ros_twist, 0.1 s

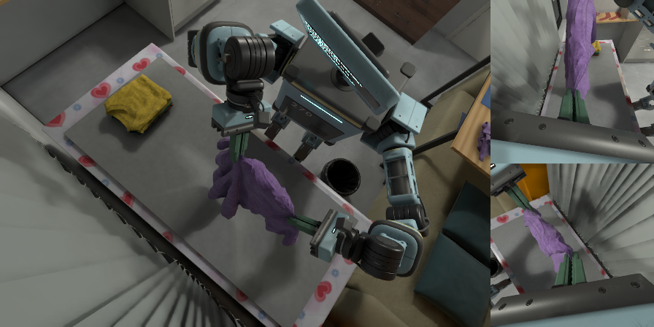R 526 -128 538, 49 32 -81, 81 -51 28, 3. L 548 72 434, 4 -82 -57, -95 15 -27, 2. Base. Camera 718 -85 1086, -32 -3 -95, -54 83 16

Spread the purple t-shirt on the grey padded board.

right_twist: {linear: {x: 0.010, y: -0.060, z: 0.000}, angular: {x: -0.20, y: -0.18, z: 0.25}}
right_gripper: {position: 0.005}
left_twist: {linear: {x: 0.018, y: -0.011, z: 0.066}, angular: {x: 0.36, y: -0.26, z: 0.18}}
left_gripper: {position: 0.000}
cmd_vel: {linear: {x: 0.000, y: 0.000}, angular: {z: 0.00}}
